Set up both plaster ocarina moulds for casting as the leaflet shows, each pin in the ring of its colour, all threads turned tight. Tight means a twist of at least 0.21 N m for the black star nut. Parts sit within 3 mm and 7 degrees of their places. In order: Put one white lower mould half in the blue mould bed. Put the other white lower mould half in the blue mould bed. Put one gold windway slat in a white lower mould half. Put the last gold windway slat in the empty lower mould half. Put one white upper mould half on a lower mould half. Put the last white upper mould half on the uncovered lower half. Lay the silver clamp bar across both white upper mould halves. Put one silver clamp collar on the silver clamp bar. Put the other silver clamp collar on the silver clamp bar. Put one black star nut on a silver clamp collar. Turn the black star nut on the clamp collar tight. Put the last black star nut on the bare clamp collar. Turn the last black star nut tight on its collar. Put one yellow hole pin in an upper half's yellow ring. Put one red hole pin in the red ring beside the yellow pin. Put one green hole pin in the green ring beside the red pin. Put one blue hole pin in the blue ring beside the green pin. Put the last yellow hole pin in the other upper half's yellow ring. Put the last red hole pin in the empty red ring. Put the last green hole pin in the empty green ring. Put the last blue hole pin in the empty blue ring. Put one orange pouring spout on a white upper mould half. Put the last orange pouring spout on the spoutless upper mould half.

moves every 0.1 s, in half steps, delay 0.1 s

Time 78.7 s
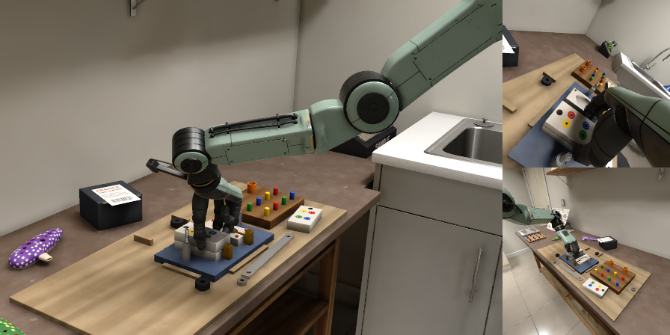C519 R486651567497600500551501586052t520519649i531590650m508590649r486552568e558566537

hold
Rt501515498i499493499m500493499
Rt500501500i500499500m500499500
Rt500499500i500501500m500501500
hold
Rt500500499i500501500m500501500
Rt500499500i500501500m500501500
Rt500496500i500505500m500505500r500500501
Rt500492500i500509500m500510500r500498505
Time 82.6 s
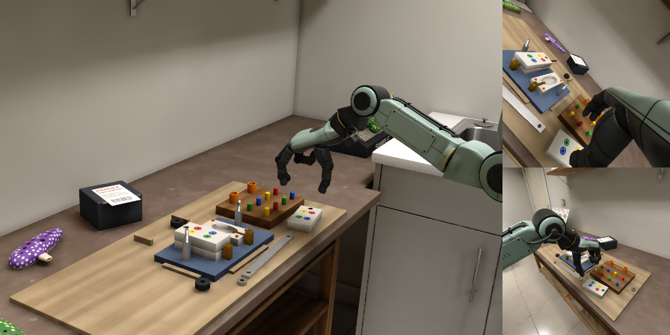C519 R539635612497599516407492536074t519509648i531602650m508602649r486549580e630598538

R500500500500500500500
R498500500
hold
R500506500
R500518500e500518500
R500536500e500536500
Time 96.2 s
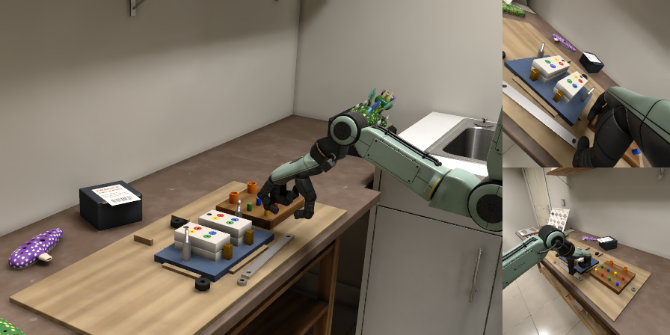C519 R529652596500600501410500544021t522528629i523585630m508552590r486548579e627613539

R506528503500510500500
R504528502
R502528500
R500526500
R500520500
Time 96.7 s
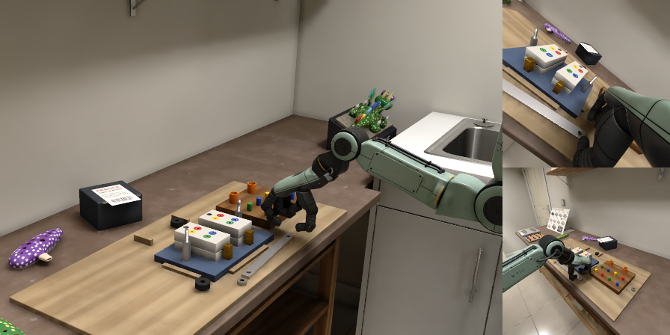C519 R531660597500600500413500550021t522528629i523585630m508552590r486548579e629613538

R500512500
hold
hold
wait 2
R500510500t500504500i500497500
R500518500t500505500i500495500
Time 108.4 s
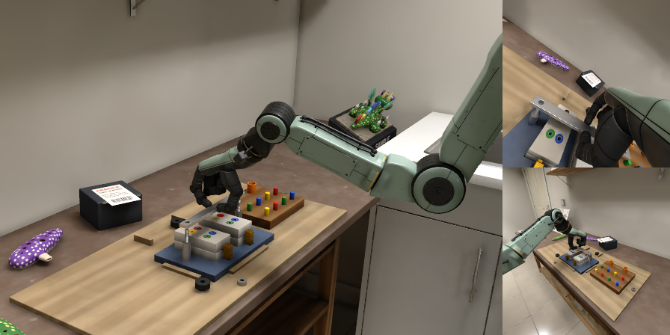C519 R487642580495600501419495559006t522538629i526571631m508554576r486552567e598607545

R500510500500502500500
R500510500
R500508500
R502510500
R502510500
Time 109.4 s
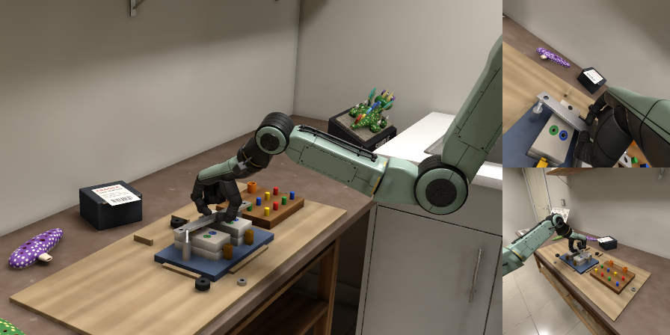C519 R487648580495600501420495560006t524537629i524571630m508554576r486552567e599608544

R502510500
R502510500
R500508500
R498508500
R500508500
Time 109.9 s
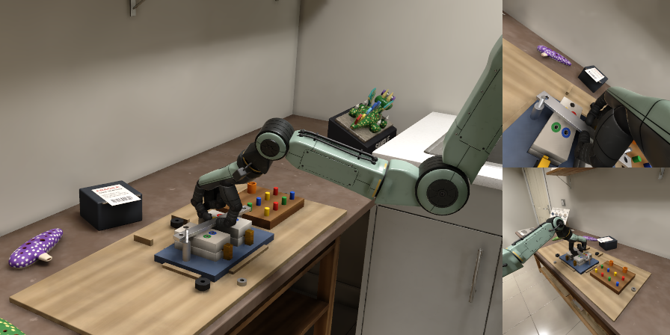C519 R487650580495600501420495560006t524537629i524571630m508554576r486552567e599608544

R500506500
R500504500
hold
hold
R500500500
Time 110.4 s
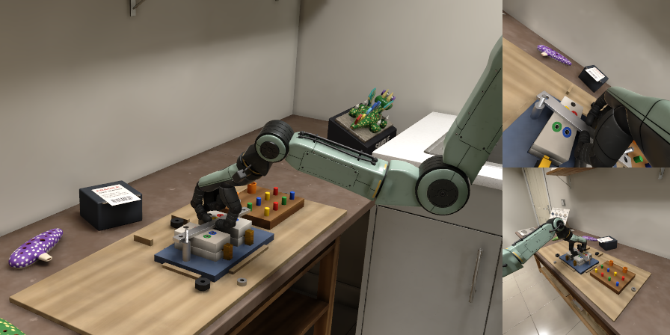C519 R487651580495600501420495560006t524537629i524571630m508554576r486552567e599608544

hold
hold
hold
Rt500508497i501492496
Rt500501499i500499499
Rt500499500i500501500
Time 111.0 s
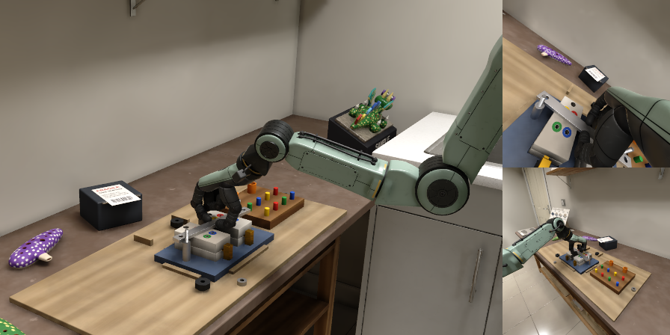C519 R487651580495600501420495560006t524537629i524571630m508554576r486552567e599608544

hold
Rt500499500i500501500
Rt500498500
Rt500495501i500504500
Rt499493500i499508499m500499505r500498505
Rt499497500i499507500m500498509r500497508
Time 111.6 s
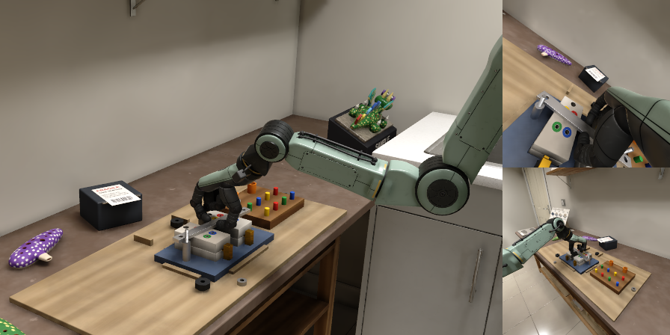C519 R487651580495600501420495560011t524534629i524574631m508554576r486552567e599608544

Rt499501499i499504500m500498509r500498509
R500500500m500500507r500499507
R500502500500502500500t499502500m500500505
R500504500502506500500r500500503
R500504500502510500500
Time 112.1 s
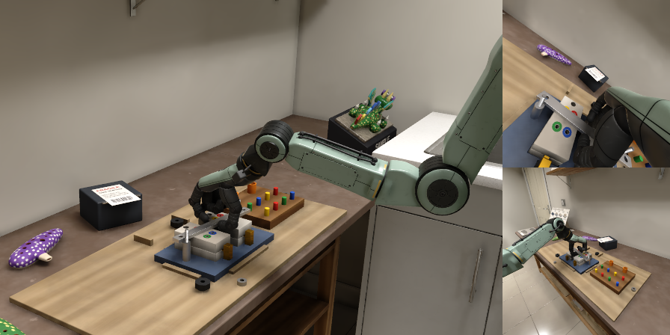C519 R487652580495600501420495560015t523532629i523580630m508552587r486548578e599608544

R500504500502512500500m500500501
R500504500502510498500
R500502500502508498500
hold
R500500500500502500500
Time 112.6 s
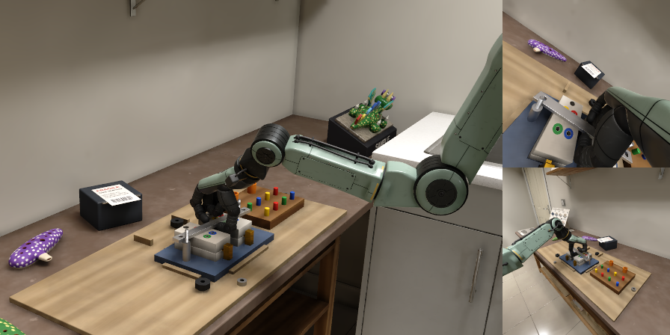C519 R487653581496600504426495567014t522533629i523580630m508552589r486549580e598607543

hold
hold
Rt500502500i500497500
R502502500t500505500i501495500
hold
R500500500i501495500
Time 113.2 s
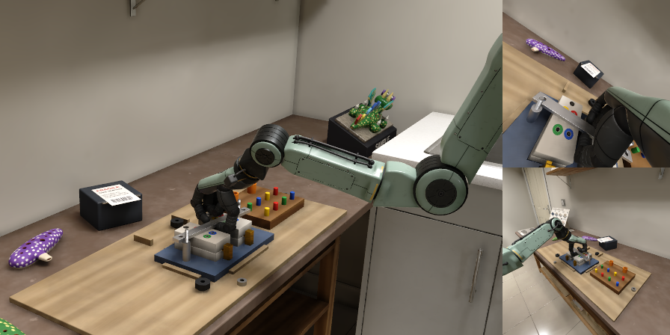C519 R487653581496600504427495568011t522534629i523578630m508552589r486549580e598607543

Rt500497499i500495500
Ri500495500
Rt500500499i500499499
Rt501505499i501497498m500500497r500500498
Rt501509497i501494496m500499496r500500496
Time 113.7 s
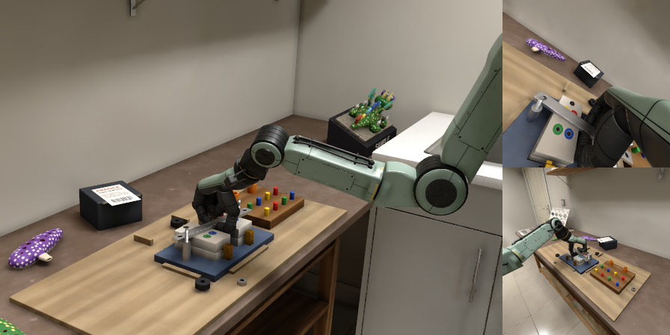C519 R487653581496600504427495568009t522534628i524572631m508552589r486549580e598607543

Rt500508497
Rt500509497i501492497m500500496r500500497
Rm500500496r500500497
Ri502491497m500500496r500500497
Rt501509497m500500496r500501497
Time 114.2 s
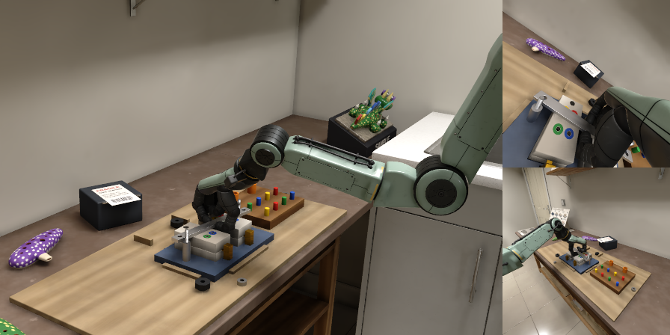C519 R487653581496600504427495568005t522538628i524571630m508552583r486549575e598607543

R500498500m500500496r500501497
R500490500
R500480500m500501497r500501497
R502474500
R500472500
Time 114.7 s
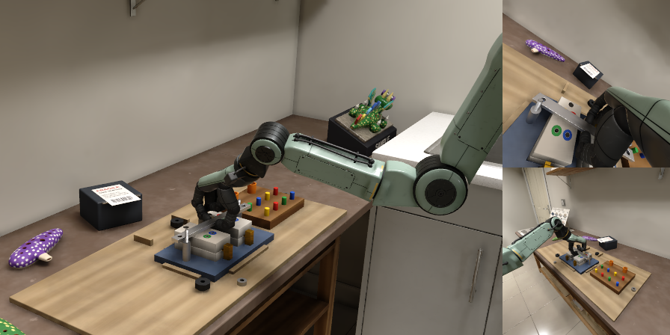C519 R487651581496600504427495568005t522538629i525571631m508552578r486550570e598607543

R500472500t501509496m500502499r500501498
R500476500
R500484500500496500500
R500492500500492500500
R500496500500488500500
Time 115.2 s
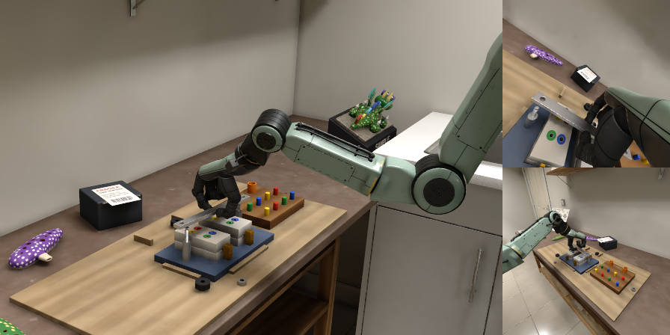C519 R487644580496600504426495567006t522538628i525571631m508554576r486551567e597607544

R500496500500486500500
R500496500498486500500
R502496500498488500500
R502498500500490500500
R500498500500494500500
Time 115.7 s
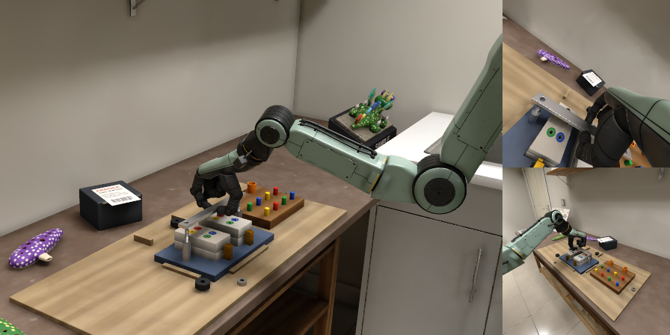C519 R487643580496600503418495558006t522538628i525571631m508554576r486551567e598607545

hold
hold
hold
R500502500
R502504500500502500500
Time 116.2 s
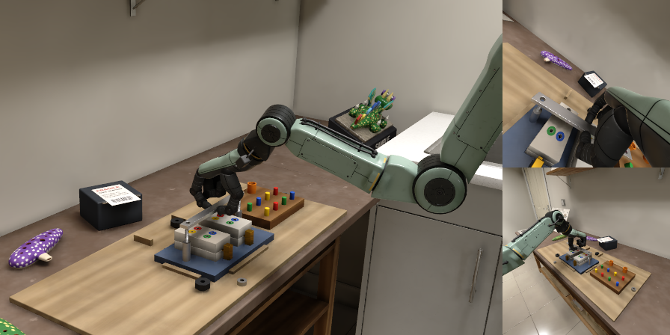C519 R487643580496600503417495555006t522538628i525571631m508554576r486551567e598607545

R502504500
R500506500502502502500
R500510500
R502510500500500500500
R500510500
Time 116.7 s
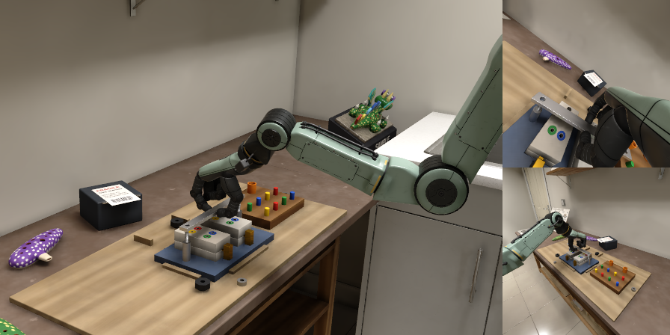C519 R487645580495600504418494557006t522538628i525571631m508554576r486551567e599608544

R500510502
R500508500
R500508500
R500510500
R500510500
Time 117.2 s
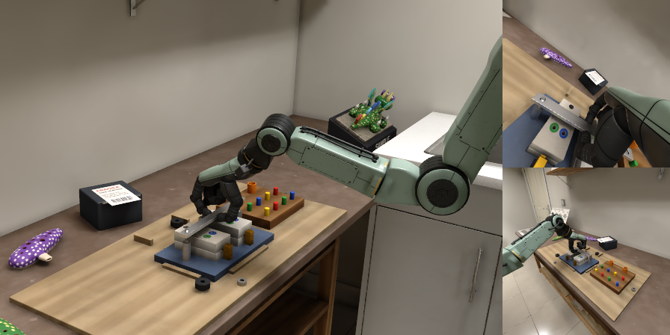C519 R487648581495600503418494556006t522538628i525571631m508554576r486551567e599608544

R500508500
R500508500
R500510500
R500510500
R500508500
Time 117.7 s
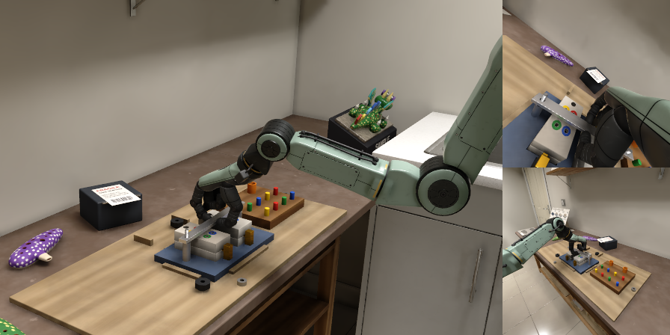C519 R487651581495600503418494556006t522538628i525571631m508554576r486551567e600608544

R500510500
R502508500t502509496i501491495
hold
hold
hold
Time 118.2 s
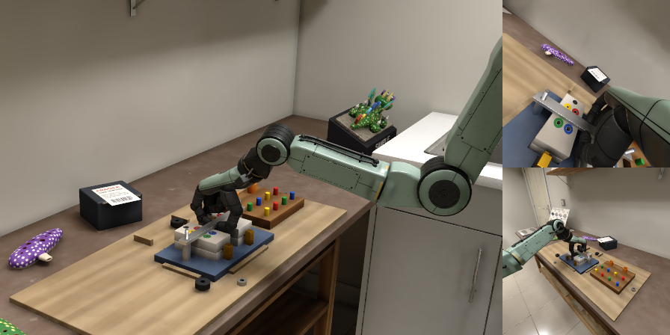C519 R487653581495600503418494556006t523538628i525571630m508554576r486551567e600608544

R500502500t501504498i501496498
Rt500500501i500500501
Rt500499500i500501500
hold
Rt500499499i500501499
Rt500499500
Rt500494502i499505500m500500501r500500501
Rt500490502i498511500m500499506r500498506
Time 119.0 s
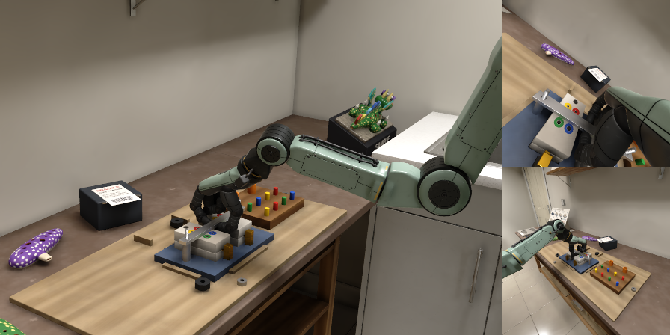C519 R487653581495600503418494556009t523536628i524574630m508554576r486551567e600608544

Rt500490500i498512500m500500507r500497508
Rt500496499i499507500m500500507r500497508
Rt500500499m500500507r500499506
Rt500502500m500499506r500500504
R500492500
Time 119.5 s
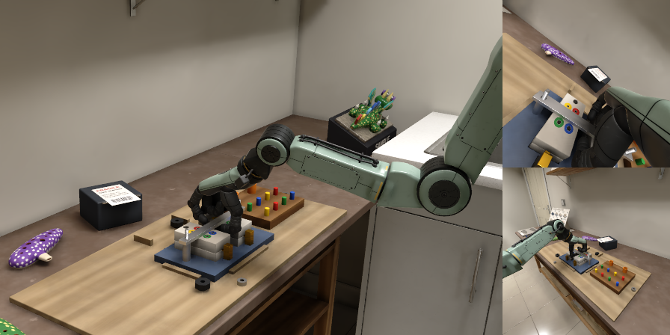C519 R487653581495600503418494556024t523527629i523585630m508554586r486548578e600608544

R500480500
R505472511m500499501r500500501
R516466530500498500500
R528470555500496498500
R541482574498494498500
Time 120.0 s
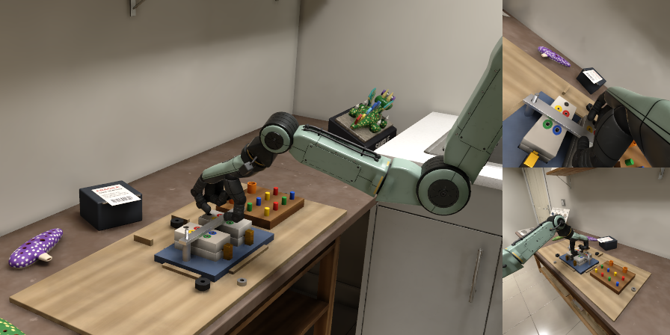C519 R490646585495600503417494555022t522528629i523585630m508552589r486548580e600608545

R546492585498492498500
R548496589500492498500
R548502587500492498500
R546506587500492498500
R546508587500494498500
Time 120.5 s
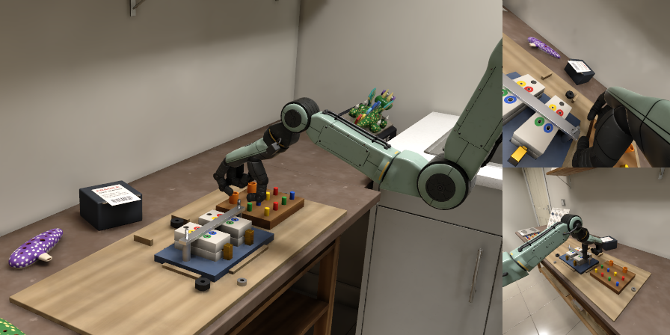C519 R502645609497600502413496549022t522528629i523585630m508552589r486548580e604608552

R546510587500494498500
R546512587500492498500
R546514587500492498500
R548516587500494498500
R548518585500494498500
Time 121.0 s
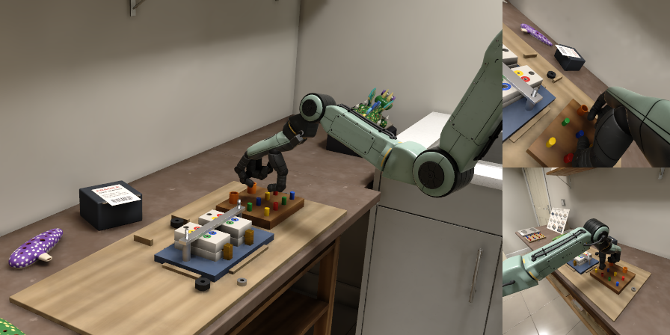C519 R515649633498600501409498542022t522528629i523585630m508552589r486548580e605606562

R546520585500494498500
R544524586500494498500
R544528582500494498500
R543534578502494500500
R536534564502494500500
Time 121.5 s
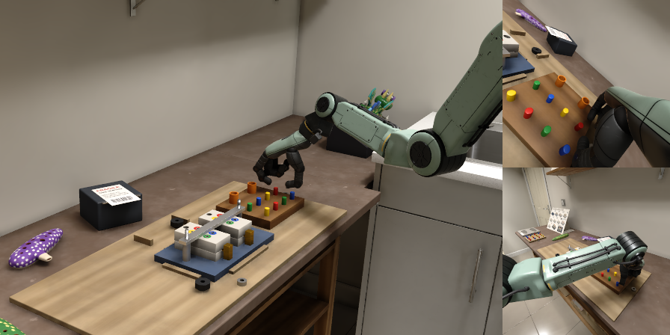C519 R528656657500600500407500536022t522528629i523585630m508552589r486548580e605601577

R523534540
R510526519
hold
R500500500
hold
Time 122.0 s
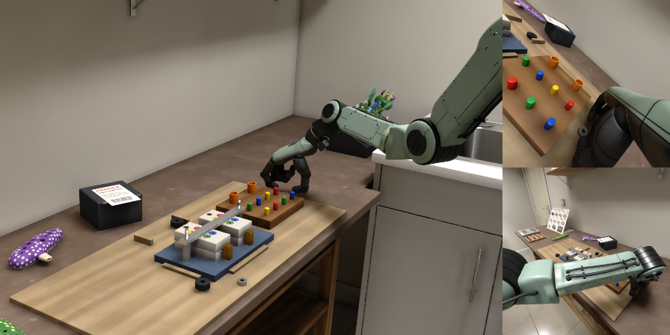C519 R532662665500600500406500535022t522528629i523585630m508552589r486548580e605597584

hold
hold
R500510500t500503500i500497500
R500518500t500505500i501495500
R500520500500498500500
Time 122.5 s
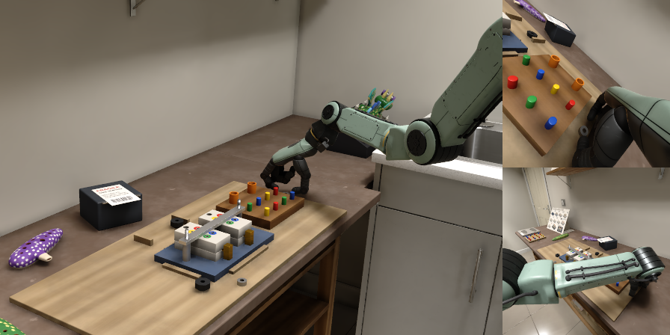C519 R532664665500600500406500535020t523529629i523584630m508552589r486548580e605597584

R500518500i501495500
Ri500496501
R500504500t500501500i500496501
Rt500502500i500496501
Rt500503500i500496501
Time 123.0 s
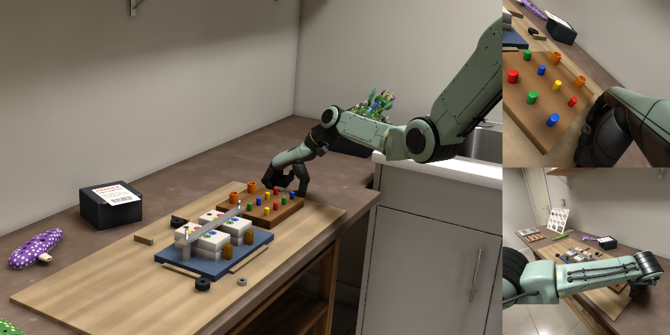C519 R532666665500600500406500534012t522533629i524577630m508552589r486548580e604596585

Rt500504500i501496501
Rt500504500i501496501
Rt500504500i501495501
Rt500500499i500499499
Rt500503498i500496498m500500497r500500498
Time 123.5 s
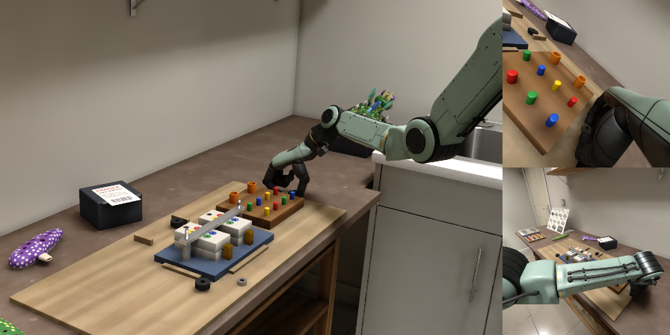C519 R532666665500600500406500534006t523537629i525572631m508552589r486548580e604596585

Rt501507496i501494496m500499496r500500496
Ri501493497
Rt500508497i501492497m500500496r500500496
Rm500500496r500500497
Rm500500496r500500497
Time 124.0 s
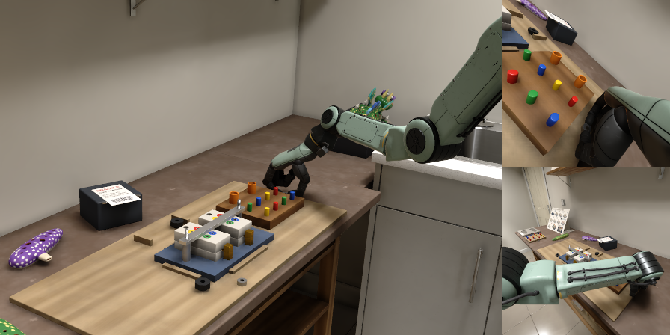C519 R532666665500600500406500534004t523538628i524571630m508552584r486548575e604596585

Rm500500496r500501497
Rm500500496r500501497
hold
Rm500501497r500501497
hold
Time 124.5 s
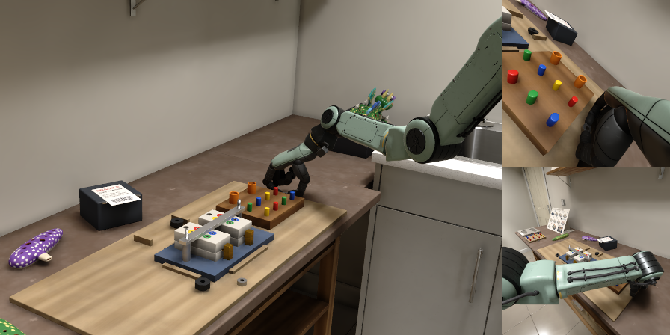C519 R532666665500600500406500534004t522538628i524571630m508552578r486549570e604596585

hold
R502498500t501507498m500502499r500502498
R500488498
R492462487500498500500
R485436474500494500500
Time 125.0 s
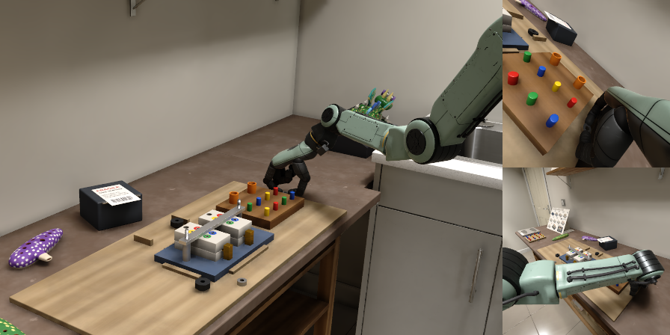C519 R532664664500600500406500534005t523538628i524571630m508554576r486552567e604597585

R477432454500490500500
R467440437498486498500
R459448426498482498500
R459456422498480500500
R456464418498480500500
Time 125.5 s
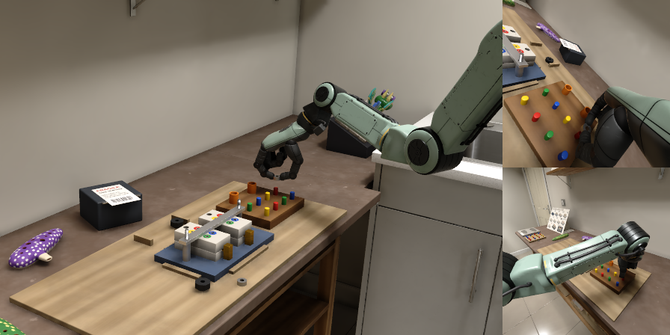C519 R524648649500600501402500522005t523538628i524571630m508554576r486552567e603600578

R456468416498480500500
R456472414498480500500
R454476415498480500500
R454482415498478500500
R454486415498478500500
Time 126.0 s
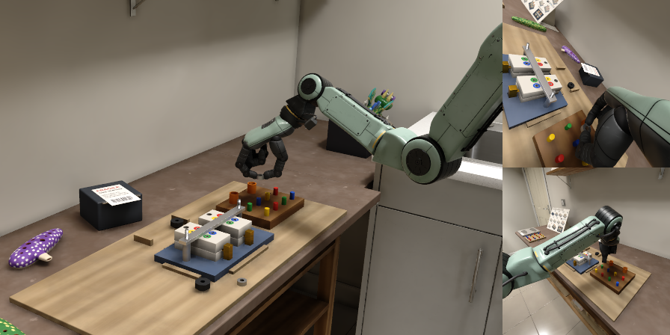C519 R512640626500600501400500503005t523538628i524571630m508554576r486552567e600602570

R454490413498480500500
R456498416498480500500
R464512432500484500500
R474522453500488500500
R487522475
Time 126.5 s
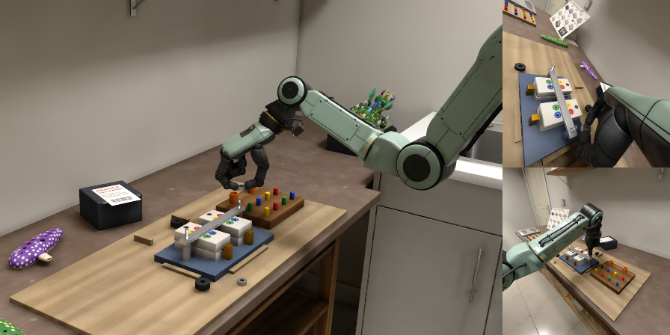C519 R500640604501600501401501485005t523538628i524571630m508554576r486552567e596603564

R495514494
R500506500
hold
hold
hold
hold
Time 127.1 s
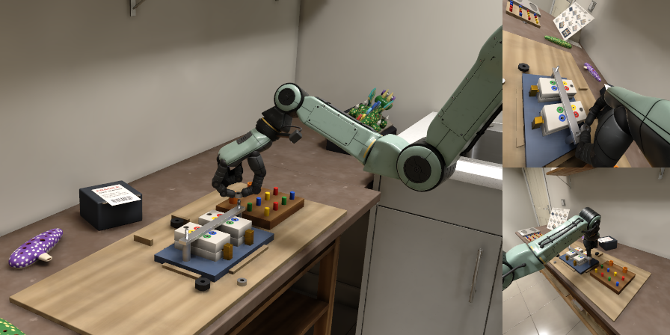C519 R499643602500600500401500483005t523538628i524571630m508554576r486552567e596603562

hold
R502502500500500502500
R502504500502502504500
R502506500i502491495
R502508500502500502500
R502510500
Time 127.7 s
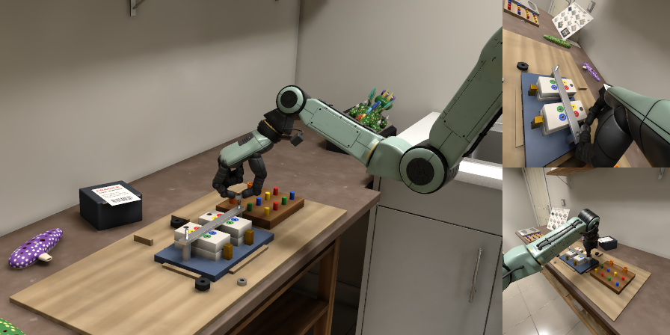C519 R499643602498600502401499484005t523538628i524571630m508554576r486552567e597604561

R500512500
R500510500
R500510500
R500510500
R500510500
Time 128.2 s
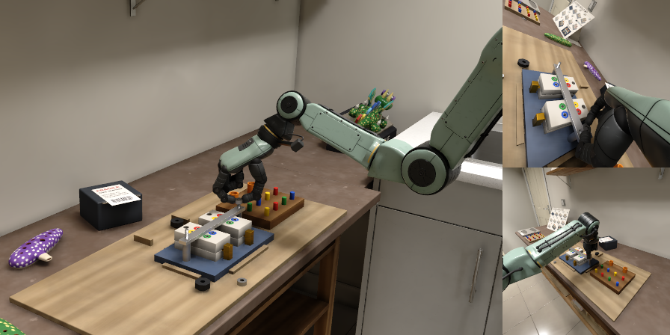C519 R500647602498600502401498484005t523538628i525571630m508554576r486552567e598604561

R500510500
R500510500
R500510500
R500508500
hold
